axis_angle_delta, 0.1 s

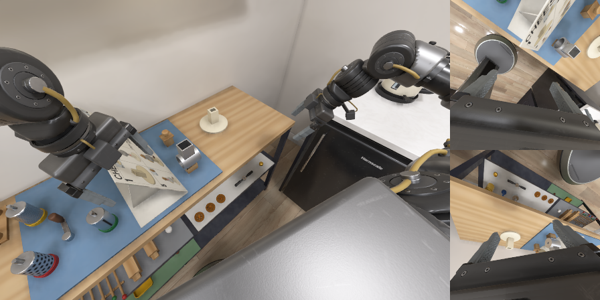R 419 -468 211, 32 32 -89, -81 58 -8, 110. L 373 59 326, 2 -20 -98, 61 -78 18, 110. Base. Camera 118 -35 631, 57 -28 -77, -45 -90 0

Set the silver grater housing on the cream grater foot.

right position: 2.8 5.6 -0.4; rotation: -0.17 -0.41 0.89 17.9
left position: 0.0 0.0 0.0
base: 0.0 0.0 0.0
